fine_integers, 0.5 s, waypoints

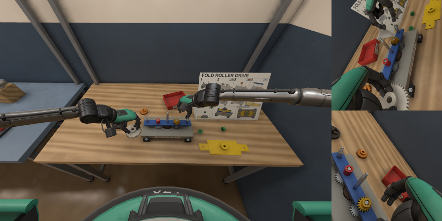R 462 -95 164, -1 -1 -100, 88 47 -1, 32, tips 15 24 124, 23 70 125, 7 70 125, -10 40 66, -21 39 60. L 379 161 147, -1 2 -100, -68 74 2, 24, tips 16 -26 124, 24 -65 125, 6 -65 125, -10 -43 56, -22 -41 51. Base. Head 0 47. Camera 90 1 606, 66 0 -75, 0 -100 0
46169,-9508,16387,-16089,-26945,163,3160,1494,2368,12417,2339,7026,12524,655,7030,12490,-1017,4004,6638,-2097,3903,5966,37877,16129,14712,11379,-29260,-273,2369,1559,-2612,12441,2444,-6495,12515,574,-6467,12510,-1035,-4307,5571,-2189,-4149,5079,0,0,0,5,8213

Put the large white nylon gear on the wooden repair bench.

46423,-6234,13344,-16095,-26957,121,3194,1507,2329,12384,2338,7044,12528,659,7064,12416,-1021,4002,6645,-2047,3874,5899,35145,21200,6457,11726,-29050,-415,900,1555,-3838,12133,2306,-5818,12352,585,-5927,12288,-1056,-4339,5549,-2146,-4146,5075,1,4,-2,6,8188
